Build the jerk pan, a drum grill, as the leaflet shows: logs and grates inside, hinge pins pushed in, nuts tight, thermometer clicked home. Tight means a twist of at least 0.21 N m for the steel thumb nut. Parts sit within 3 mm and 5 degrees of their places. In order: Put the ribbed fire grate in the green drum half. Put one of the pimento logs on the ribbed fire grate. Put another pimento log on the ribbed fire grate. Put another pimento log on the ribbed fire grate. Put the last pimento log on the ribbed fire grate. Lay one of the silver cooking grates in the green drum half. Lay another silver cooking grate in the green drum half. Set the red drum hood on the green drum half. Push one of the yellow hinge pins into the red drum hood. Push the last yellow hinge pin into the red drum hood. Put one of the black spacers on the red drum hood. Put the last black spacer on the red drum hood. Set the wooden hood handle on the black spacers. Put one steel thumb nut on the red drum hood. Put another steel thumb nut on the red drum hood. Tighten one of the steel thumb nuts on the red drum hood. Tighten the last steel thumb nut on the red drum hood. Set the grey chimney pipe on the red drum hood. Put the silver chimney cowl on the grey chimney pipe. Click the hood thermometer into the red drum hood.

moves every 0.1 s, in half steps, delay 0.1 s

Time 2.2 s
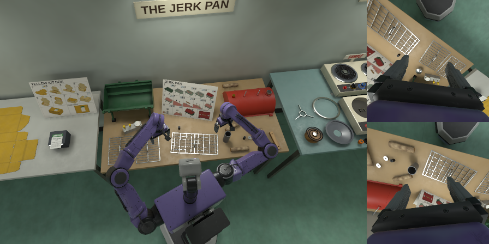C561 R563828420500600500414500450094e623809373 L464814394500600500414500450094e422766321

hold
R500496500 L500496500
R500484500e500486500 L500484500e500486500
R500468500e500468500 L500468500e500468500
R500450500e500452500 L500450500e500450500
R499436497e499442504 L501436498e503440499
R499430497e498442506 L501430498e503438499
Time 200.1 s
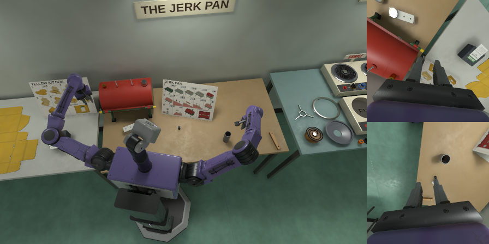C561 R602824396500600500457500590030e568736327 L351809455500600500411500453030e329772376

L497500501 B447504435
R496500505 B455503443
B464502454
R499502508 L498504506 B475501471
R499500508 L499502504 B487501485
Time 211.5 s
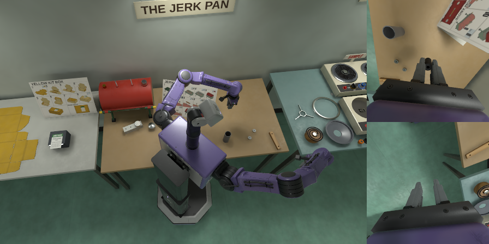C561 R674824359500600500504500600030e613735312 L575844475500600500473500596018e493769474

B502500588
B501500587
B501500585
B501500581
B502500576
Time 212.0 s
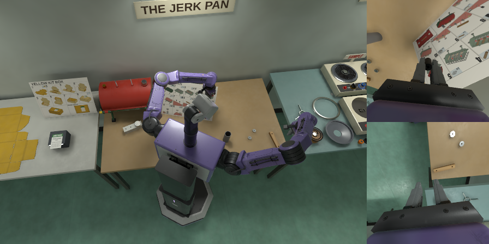C561 R666824410500600500474500597030e621735347 L536844492500600500446500584018e458769466

B502500570
B501500563
B501500555
L501498498 B501500546
R501498496 B501500536
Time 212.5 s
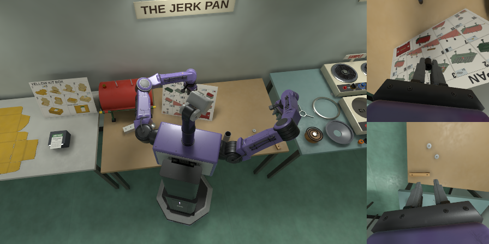C561 R651824443500600500454500589030e620735373 L507844497500600500429500571018e436769455

R503500497 B500500526
L504500500 B500500515
R504502495
hold
hold
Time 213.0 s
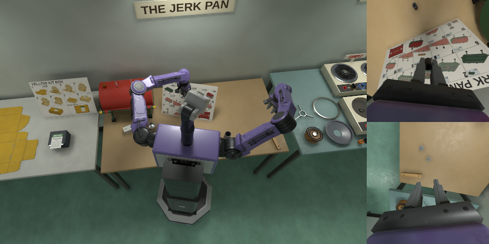C561 R646824451500600500450500586030e619735379 L500844497500600500426500567018e432769452

hold
hold
R511506509500494500500 L482492501
R527516519500486500515 L464482505500498500500
R550530535500476500500 L433466510500494500500
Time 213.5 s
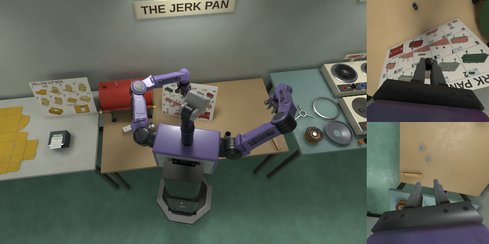C561 R648825451500600500448500585035e620737380 L498843497500600500426500567018e430769451

R570540550500466500500 L409456513500492500500e430482476
R586550558500458500500 L388446515500492500500e417478466
R596558562501454498500 L375442516498492499500e415484464
R599564559501452498500 L370438517497490501500e418484458
R601568556503452499500 L368438516499490502500
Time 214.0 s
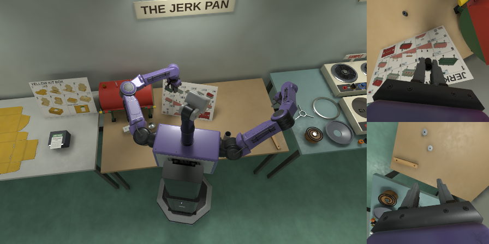C561 R664834462500600499427500568045e626753393 L477833500501600500422500563018e414765445

R598576541503452499500 L370436517499490502500
R592582524503450499500 L370438519499492502500
R575588491501450498500 L370436519499492502500e444494458
R558590463501450498500 L368438518499490502500
R534586432501450498500 L368436516500490500500
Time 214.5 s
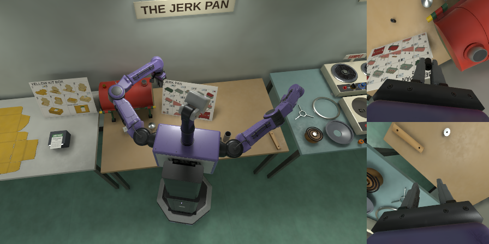C561 R681850465499600499408500540045e626775405 L452820504500600500419500558018e401763437

R515580409503450499500 L368436516500490500500
R498572393503450499500 L368436516500490500500
R485568386502452501500 L368438516499490502500e474498472
R476566387500452500500 L368442518499490502500e480500479
R471566389500452500500e536504383 L368450518499490502500e484502485
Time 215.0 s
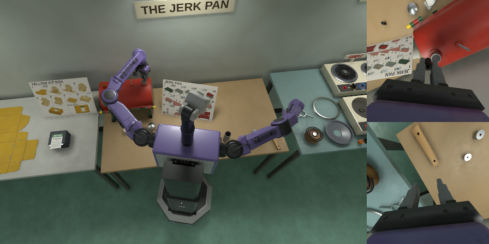C561 R682865445500600500400500507045e634771387 L426808508500600500415500552018e395762430

R471570402500452500500e528520397 L370464519500490500500e489502489
R475576419500452500500e521534420 L379480516500490500500e492506493
R481576445499460502500 L411506512501490503500
R489570468499470502500 L448526507
R495558485500482500500 L478538506
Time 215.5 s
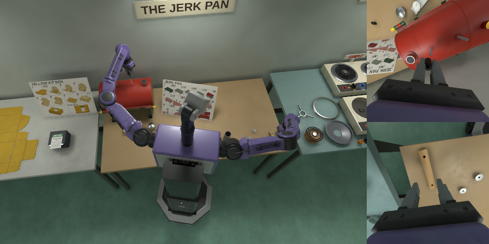C561 R677879430500600500403500477045e638776373 L404805511500600500411500546018e393763429

R500546496 L494536504500498500500
R501528498 L497524501
hold
R501504498500500500500 L499504497
hold
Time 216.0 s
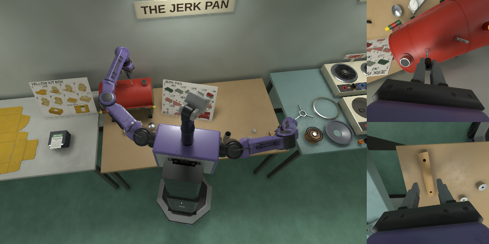C561 R677885429500600500404500473045e638778375 L403810511500600500411500546018e392765429

hold
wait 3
L503506499
L503514499
L503520499
L501522498
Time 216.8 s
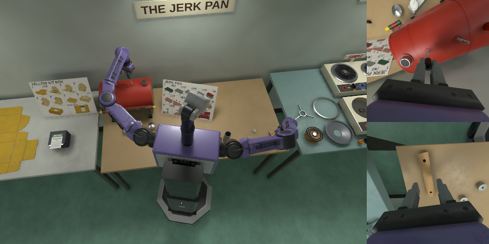C561 R677885429500600500404500473045e638778376 L404811511500600500411500546018e392765428

L501520498
L500518500
L500512500
hold
hold
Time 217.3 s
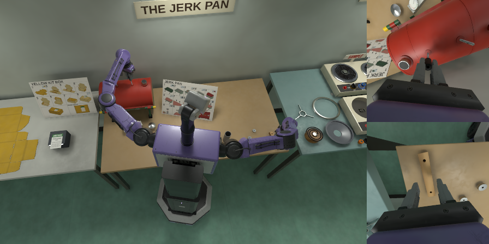C561 R677885429500600500404500473045e638778376 L404814511500600500411500546018e391766428

hold
hold
L500514500
L500528500
L500544500
L500548500
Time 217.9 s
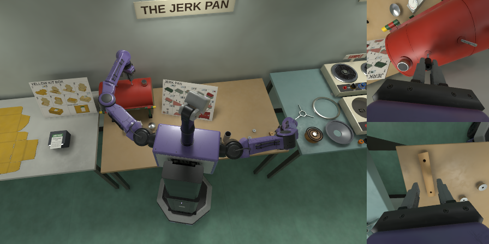C561 R677885429500600500404500473045e638778376 L404818511500600500411500546018e391767428

L500550500
L500546500
L500538500
L500530500e496514499
Le496514499
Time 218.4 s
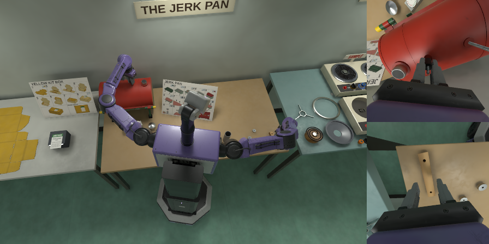C561 R677885429500600500404500473045e638778376 L404827511500600500411500546018e390770428

L500510500500500500514
hold
hold
hold
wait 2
L500480500
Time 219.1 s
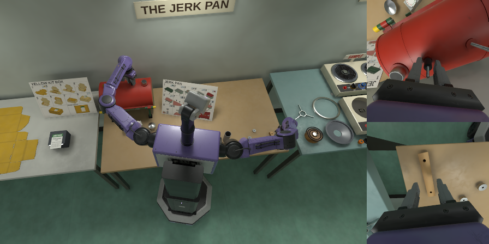C561 R677885429500600500404500473045e638778376 L404828511500600500411500546032e390771428

L500456500
L500424500
R500500500 L505402498500502500500
L525398491500506500500
L550414483500512500503
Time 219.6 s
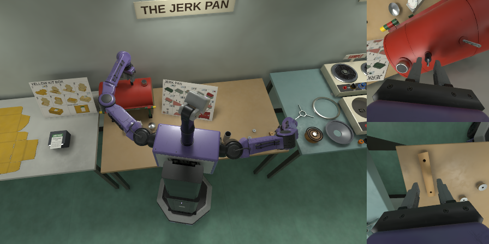C561 R677885429500600500404500473045e638778376 L405814511500600500411500546032e391766428

L584456473500516500500e502480494
L609498464500516500500e496498494
L623534457500516500500
L627556452498516499500
L622568448498516499500
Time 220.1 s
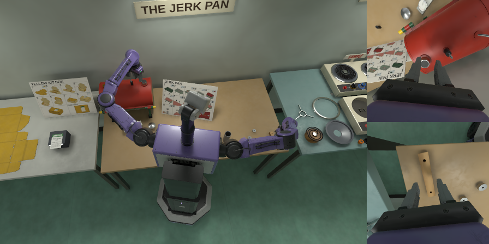C561 R677885429500600500404500473045e638778376 L425812504500600501417499556035e391764427

L619576445498516499500
L616582443500516500500
L613586440501516498500e509518516
L607588437501516498500e510522519
L604588434499516497500e514520523
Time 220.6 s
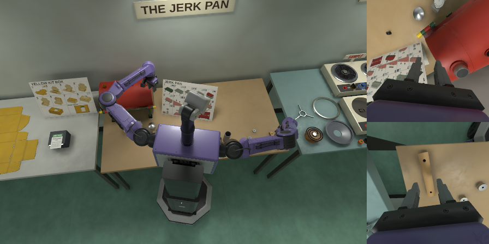C561 R677886429500600500404500473045e638778376 L448828492500600501423499564035e392767429

L600588433498516499500e519518527
L599590430498516499500e526518532
L598590427500516500500e533520537
L596590427501516498500e538522539
L593590423501516498500e542522541
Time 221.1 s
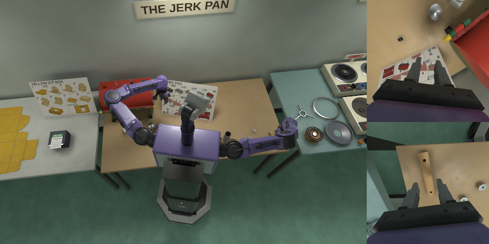C561 R677886429500600500404500473045e638778376 L467846478499600500431499572035e398770436

L590592422501516498500e549528544
L585594418499516497500e556530544
L582596419498516499500e561538546
L576600423498516499500e566544544
L569604431500516500500e565556541
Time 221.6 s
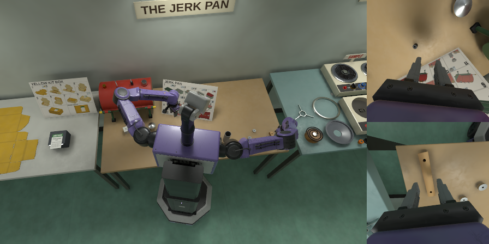C561 R677885429500600500404500473045e638778375 L484865462499600500439500580035e410777445

L550602447501514498500e554556532
L531592465501512498500e539550520
L515574484e528544511
L504558495
L500534500
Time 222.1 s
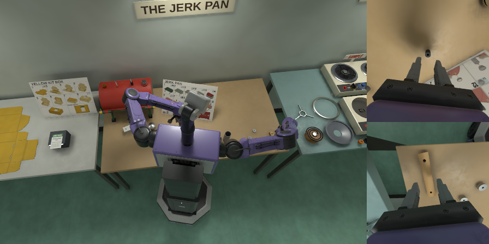C561 R677886429500600500404500473045e638778376 L491883455500600500445500584035e418786450

hold
L500506500
hold
L500500500
hold
L498510499
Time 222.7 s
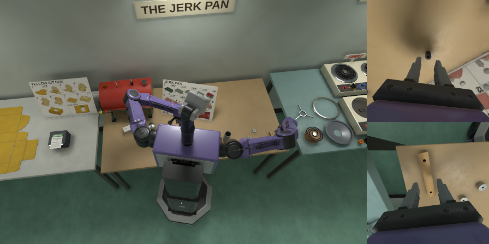C561 R677886429500600500404500473045e638778376 L491885455500600500445500584035e419788450

L498528499
L496548499
L497562501
L498564499e511538500
L499554502e512540498
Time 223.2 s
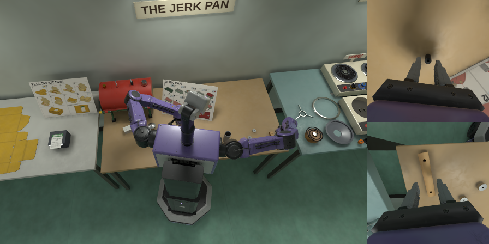C561 R677885429500600500404500473045e638778376 L491894455500600500445500584035e421792450

L498538499e505528498
L500520500
hold
hold
hold
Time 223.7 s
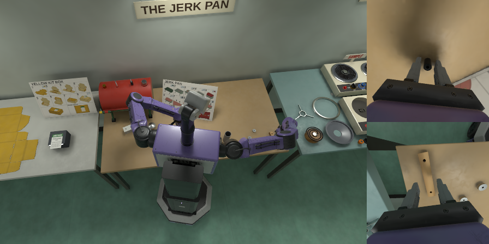C561 R677886429500600500404500473045e638778376 L491899455500600500445500584035e422796450

L500500500500500500465
hold
hold
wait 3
L500482500
L497460501
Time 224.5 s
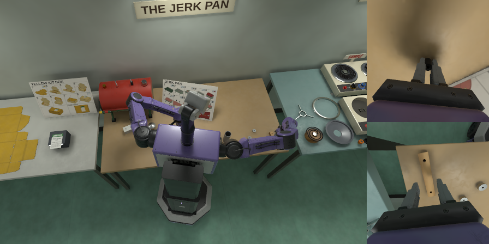C561 R677886429500600500404500473045e638778376 L491899455500600500445500584017e422796450

L487428506500496500500
L470406511500492500500e448442485
L449392520500490500500e429438473
L430388530500488500500
L416390537500488500500
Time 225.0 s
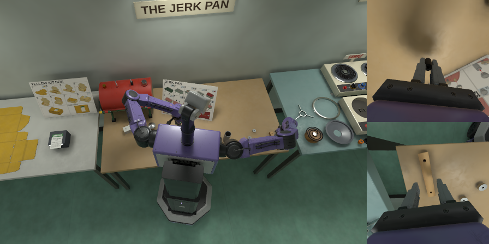C561 R677886429500600500404500473045e638778376 L486883457500600500442500582017e412785447

L408394541499486502500
L404400541499486502500e413458433
L401402542499486502500
L401404542499488502500
L400402544499488502500
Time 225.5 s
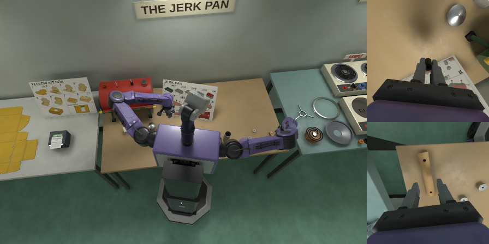C561 R677886429500600500404500473045e638779375 L468863466500600501435500576017e394776434

L400404544497488501500
L399404543500486500500
L399406543500486500500
L396406544500486500500
L395410546499488502500
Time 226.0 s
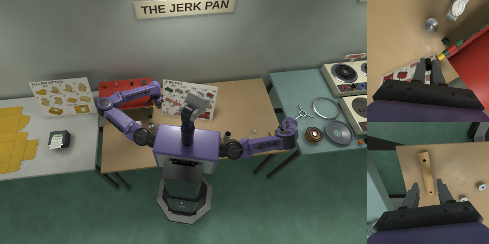C561 R677886429500600500404500473045e638779375 L448843474501600501429500570017e384773420

L390414548499488502500
L387422550499488502500
L382428552499486502500e487502478
L380432553499486502500e491504485
L380432553499486502500
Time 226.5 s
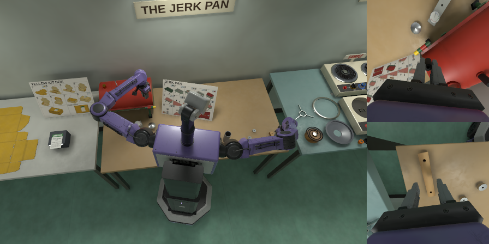C561 R677886429500600500404500473045e638779375 L427827484500600500423500564017e380773414

L380432553500488500500
L382432552500488500500
L382430552500488500500
L382432552499486502500
L380434551501486503500
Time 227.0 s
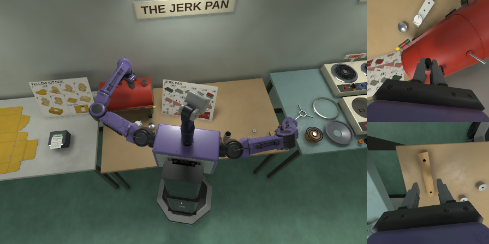C561 R677885429500600500404500473045e638778376 L404814495501600500418501557017e381770415

L380440553501486503500
L382454552501484503500
L390472548501484503500
L419500536501486503500
L450522523
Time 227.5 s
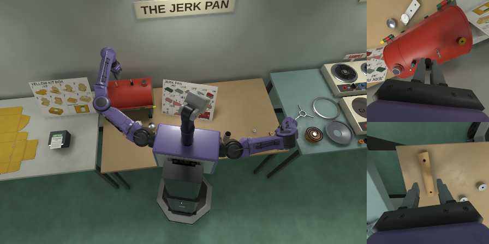C561 R677885429500600500404500473045e638778376 L381804505501600500412501548017e388765424

L477536510e501518509
L490536503
L498524499500498500500
L500512500
hold
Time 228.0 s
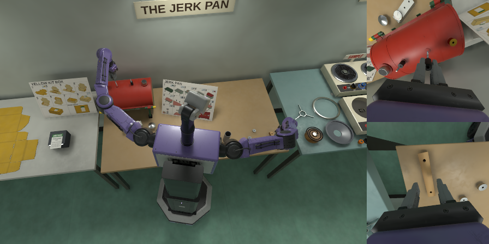C561 R677885429500600500404500473045e638778376 L376809507500600500411500546017e388767425

hold
hold
hold
L500508500
L500516500
L500520500
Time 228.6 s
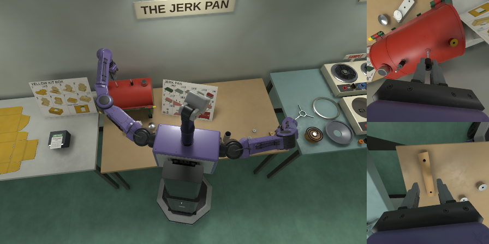C561 R677885429500600500404500473045e638778376 L377810507500600500411500545017e388767425

L500520500
L500520500
L500518500
hold
L500506500
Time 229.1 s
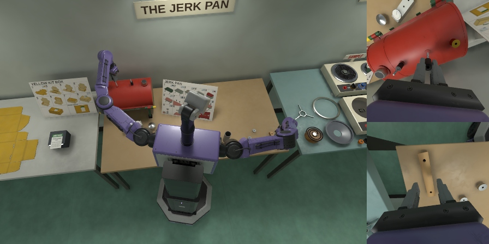C561 R677885429500600500404500473045e638778376 L377814507500600500411500545017e388769425

hold
hold
hold
L500514500
L500528500
L500544500
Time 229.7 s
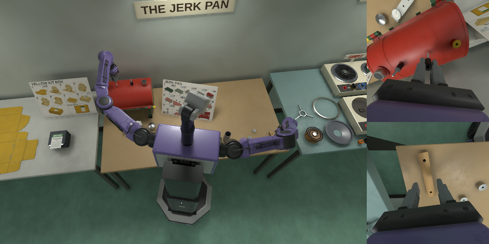C561 R677885429500600500404500473045e638778376 L377816507500600500411500545017e387769425

L500550500
L500550500
L500546500
L500538500
L500530500
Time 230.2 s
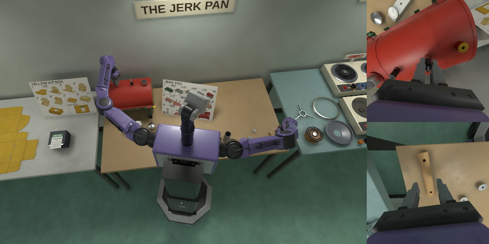C561 R677885429500600500404500473045e638778376 L377825507500600500411500545017e386772424

L500518500
L500508500500500500515
hold
hold
hold
hold
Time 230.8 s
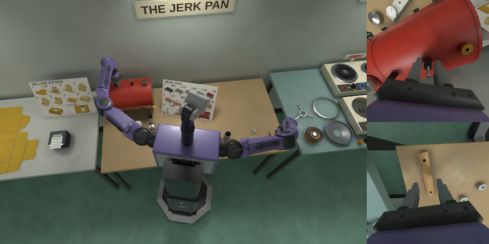C561 R677885429500600500404500473045e638778376 L377828507500600500411500545032e386772424

hold
R499514502
R499528502
R499546502
R499558502
R497560501
R497556501
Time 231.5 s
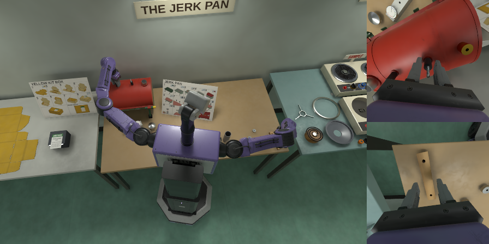C561 R677893429500600500404500473045e637782382 L377828507500600500411500545032e386772424

R500544500
R500534500
R501522498
R500510500500500500500
hold
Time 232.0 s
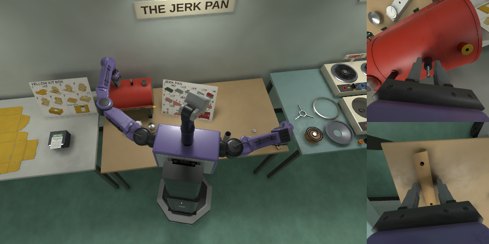C561 R676901429500600500404500473045e636786386 L377828507500600500411500545032e386772424

R500500500
hold
R500500500500500500460
R500500500500500500460
R500500500500500500460
R500500500500500500490
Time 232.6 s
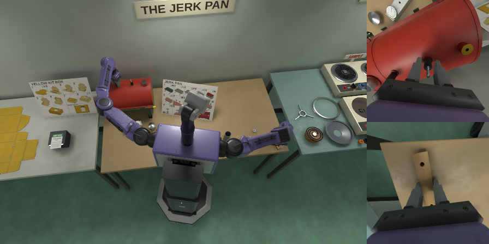C561 R676901429500600500404500473027e636786386 L377828507500600500411500545032e386772424

R500500500500500500490
R500500500500500500490
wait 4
R500480500 L500484500
R499456502 L500466500
R493422512 L500436500
R485396526e511446452 L500414496e505482498
R473382545 L507400488
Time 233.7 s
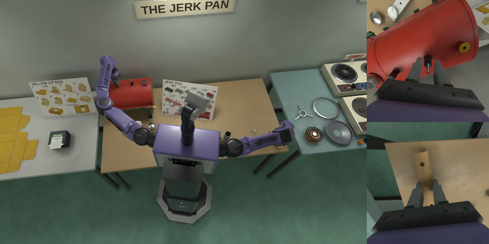C561 R676893430500600500404500473027e637780381 L377822508500600500411500545032e387770424

R464378563 L516404476
R454380576 L535438451500500500500
R450384586 L551476428
R445386588 L562512411
R442386585 L561528408
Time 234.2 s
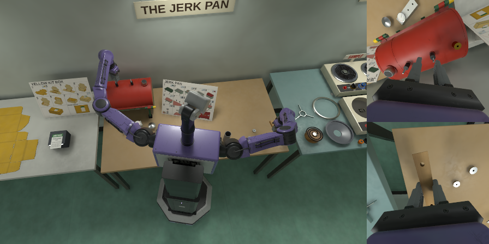C561 R669870444500600500404500473027e635769382 L382808500499600501411499545032e381770415

R439386583e476446533 L553530422
R436388580 L541524441
R432388574 L527516466
R427386570
R423386562
